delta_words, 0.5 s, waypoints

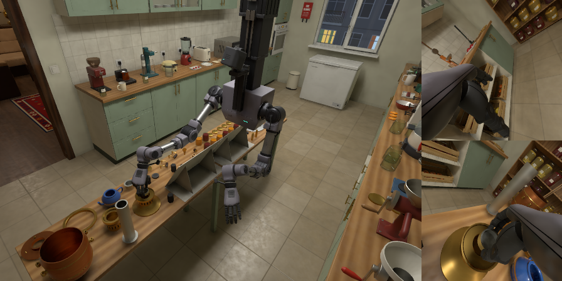R -351 989 937, 0 100 0, -15 0 -99, 43, tips 15 17 124, 23 75 125, 5 76 125, -12 43 56, -28 40 51. L 137 979 780, 17 97 -19, 11 17 98, 96, tips 15 12 123, 26 -105 124, 5 -106 125, -16 -106 122, -40 -102 103. Base. Camera 1117, 2 55 83, 100 -4 0

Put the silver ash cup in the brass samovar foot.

R down 12 close 15t501515498i499493499m500493498r500500500l500500500 L right 0 tipaway 0
